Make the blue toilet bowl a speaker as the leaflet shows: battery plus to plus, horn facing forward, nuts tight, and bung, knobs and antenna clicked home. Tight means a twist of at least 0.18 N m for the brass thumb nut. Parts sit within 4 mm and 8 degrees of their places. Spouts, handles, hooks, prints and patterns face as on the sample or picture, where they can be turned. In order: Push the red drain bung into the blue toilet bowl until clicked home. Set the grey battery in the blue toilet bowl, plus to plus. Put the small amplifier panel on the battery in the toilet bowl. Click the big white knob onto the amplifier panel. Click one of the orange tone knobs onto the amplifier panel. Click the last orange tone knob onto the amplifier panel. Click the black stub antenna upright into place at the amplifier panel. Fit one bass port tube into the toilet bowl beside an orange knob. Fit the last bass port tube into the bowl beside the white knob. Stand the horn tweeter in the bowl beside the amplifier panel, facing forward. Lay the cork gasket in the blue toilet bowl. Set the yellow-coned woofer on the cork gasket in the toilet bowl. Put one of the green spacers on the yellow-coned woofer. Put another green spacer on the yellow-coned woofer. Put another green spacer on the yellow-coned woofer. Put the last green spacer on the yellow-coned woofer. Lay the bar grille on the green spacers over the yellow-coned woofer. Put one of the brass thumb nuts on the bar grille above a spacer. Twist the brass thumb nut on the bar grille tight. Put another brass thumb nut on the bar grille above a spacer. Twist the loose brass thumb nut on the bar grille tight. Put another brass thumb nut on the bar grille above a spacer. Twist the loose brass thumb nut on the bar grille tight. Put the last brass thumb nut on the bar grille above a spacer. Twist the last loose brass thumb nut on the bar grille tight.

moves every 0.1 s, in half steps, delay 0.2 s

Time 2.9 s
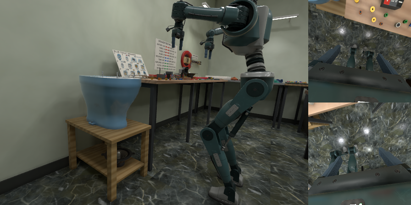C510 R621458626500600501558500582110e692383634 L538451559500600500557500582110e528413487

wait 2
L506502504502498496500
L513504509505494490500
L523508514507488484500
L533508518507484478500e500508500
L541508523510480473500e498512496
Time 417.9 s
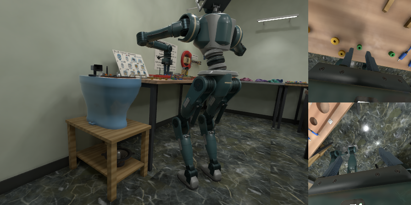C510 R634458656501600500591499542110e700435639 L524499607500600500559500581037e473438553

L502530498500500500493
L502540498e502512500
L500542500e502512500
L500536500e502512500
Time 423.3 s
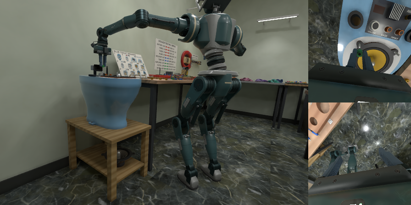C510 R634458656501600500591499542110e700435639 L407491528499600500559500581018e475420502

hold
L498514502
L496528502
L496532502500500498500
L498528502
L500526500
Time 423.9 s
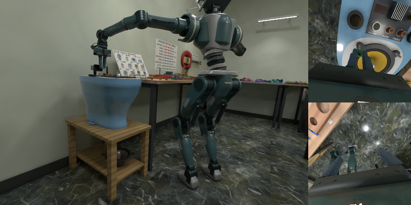C510 R634458656501600500591499542110e700435639 L406496529500600500559500581018e474422504

L500526500
L500528500
L500530500
L500526500
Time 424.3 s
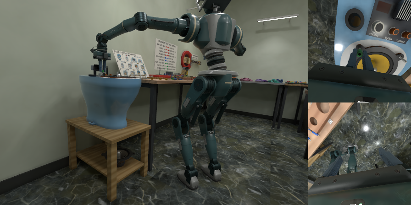C510 R634458656501600500591499542110e700435639 L406502529500600500559500581018e473423506

L500518500
L500510500
hold
hold
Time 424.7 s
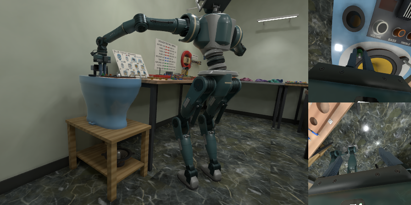C510 R634458656500600500591499542110e700435639 L406506529500600500559500581018e472424508

L500504500500500500512
L500502500
hold
hold
hold
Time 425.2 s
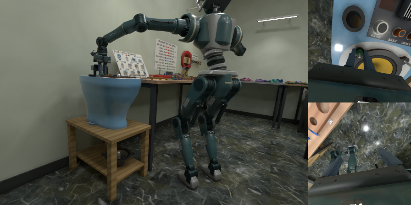C510 R634458656501600500591499542110e700435639 L406506529500600500559500581030e473424508

hold
hold
L500480500
L500460500
L506436504
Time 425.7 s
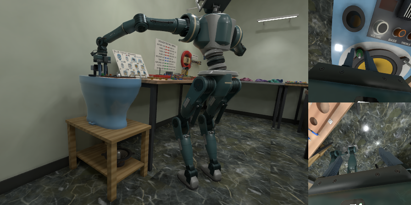C510 R634458656501600500591499542110e700435639 L406504529500600500559500581030e473424507

L517424513500500500508
L542430533
L567448550e523486451
L580468561e523492457
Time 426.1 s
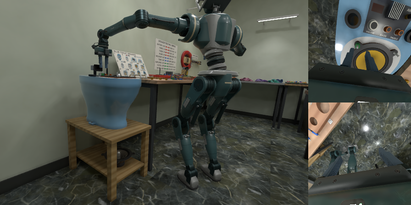C510 R634458656501600500591499542110e700435639 L410490532500600501559500581038e476419499

L586482566e516496471
L588492568
L588498566
L588500566
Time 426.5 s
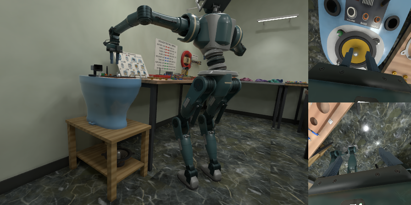C510 R634458656501600500591499542110e700435639 L428485546499600500559500581038e480418493

L590500568
L590500568
L588500568
L588500566
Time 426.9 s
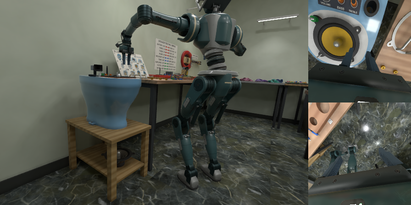C510 R634458656501600500591499542110e700435639 L448485560500600500559500581038e479418494

L588500568
L588500568
L588500566
L588500566
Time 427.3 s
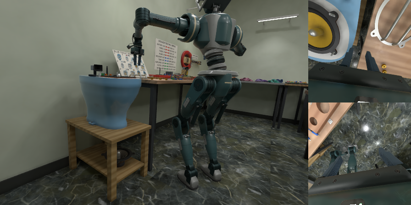C510 R634458656501600500591499542110e700435639 L469485577500600500559500581038e475420501

L588500568
L588500568
L588500568e482520591
L588500566e486514593
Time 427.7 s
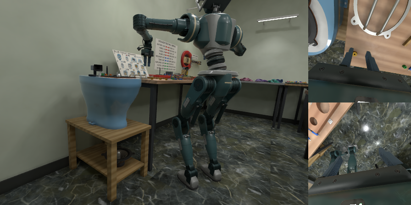C510 R634458656501600500591499542110e700435639 L486485589500600500559500581038e470424516

L588498566
L588498566
L588500568
L588500568
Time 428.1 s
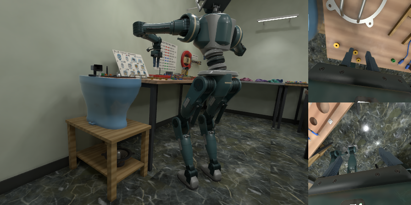C510 R634458656501600500591499542110e700435639 L505485604500600500559500581038e469428538

L588500566
L588502566e535508607
L588504566
L586508566
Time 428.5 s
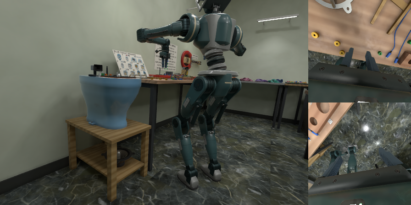C510 R634458656501600500591499542110e700435639 L524485618500600500559500581038e474431562

L582514564
L567526550
L546534533
L523538516
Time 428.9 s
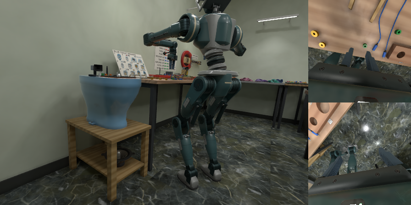C510 R634458656501600500591499542110e700435639 L542489632500600500559500581038e486435581

L506538506
L500538500
L500532500
L500518500e500502500
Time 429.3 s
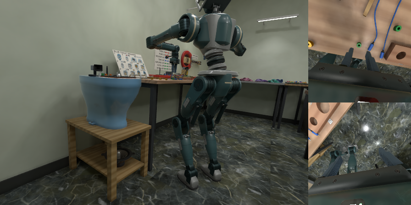C510 R634458656501600500591499542110e700435639 L544496633500600500559500581038e489439583

hold
hold
hold
hold
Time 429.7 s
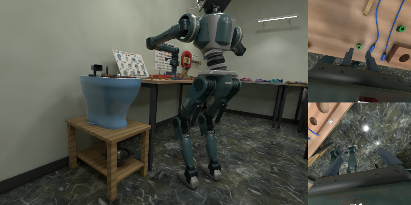C510 R634458656501600500591499542110e700435639 L544499633500600500559500581038e489439583

L498514498
L498530498500500502492
L498542498
L500542500
L498536500
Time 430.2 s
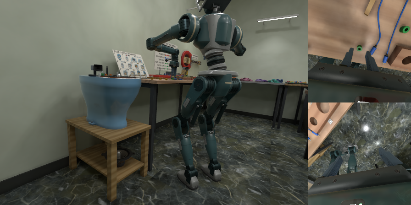C510 R634458656501600500591499542110e700435639 L544504633500600500559500581030e489442583

L500528500
L500514500
hold
L500500500
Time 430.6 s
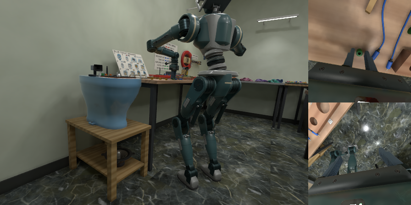C510 R634458656501600500591499542110e700435639 L544510633500600500559500581030e490445582

L500500500500500500471
hold
hold
hold
hold
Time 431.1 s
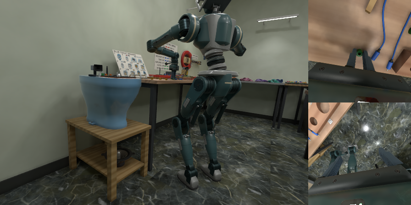C510 R634458656501600500591499542110e700435639 L544510633500600500559500581018e490445582

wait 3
L500482500
L498460500
L494432496
L489412489e478454493
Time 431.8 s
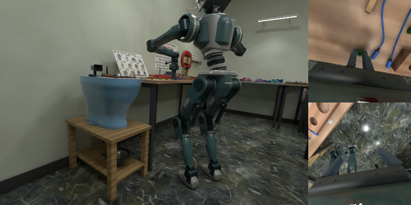C510 R634458656501600500591499542110e700435639 L543506633500600500559500581018e490443582

L473404478e467444480
L458410465
L443426452
L432442441
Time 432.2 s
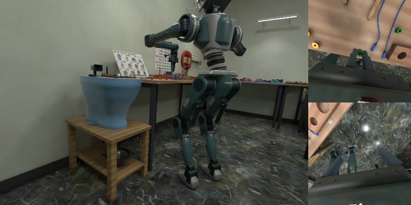C510 R634458656501600500591499542110e700435639 L538487628500600501559499581018e483433578

L422464433
L418478431
L417492428
L417498428
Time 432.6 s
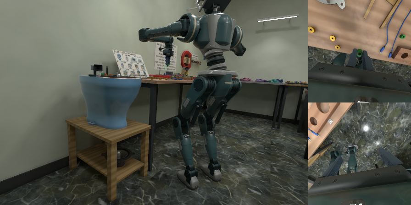C510 R634458656500600500591499542110e700435639 L520477613500600501559499581018e473428559

L417502428
L419500427
L419500425
L421500423
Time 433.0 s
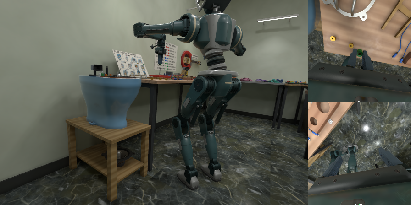C510 R634458656500600500591499542110e700435639 L504477599500600501559499581018e468426533

L423502421
L425502417
L427500415
L431500415
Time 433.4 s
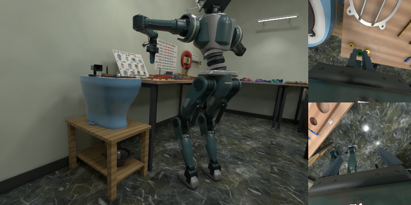C510 R634458656501600500591499542110e700435639 L485478579500600501559500581018e472421508

L434500413e546484413
L434500411e551486419
L436500410
L440500406
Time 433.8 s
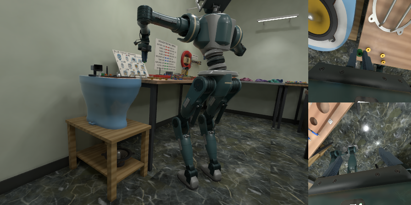C510 R634458656500600500591499542110e700435639 L473477563500600501559499581018e482417489

L442500406
L444500406
L444500406e545496461
L444500406
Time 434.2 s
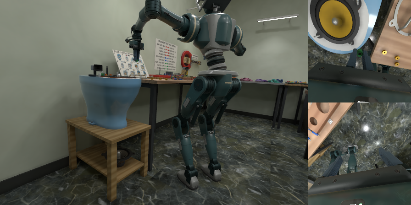C510 R634458656501600500591499542110e700435639 L460478542500600501559500581018e494413476

L444502404
L444506404
L444510406e517506487
L446514412500500500500
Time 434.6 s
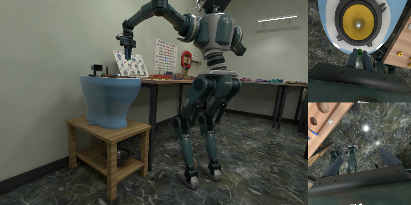C510 R634458656501600500591499542110e700435639 L448478522500600501559500581018e501412470

L457526429
L471536452
L485538477
L497538492
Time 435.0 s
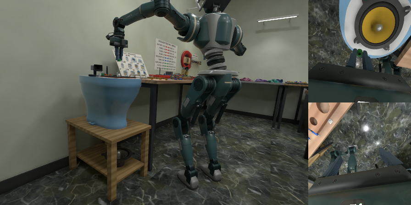C510 R634458656501600500591499542110e700435639 L438483506500600501559499581018e502414470

L500536500
L500530502
L500518502
hold
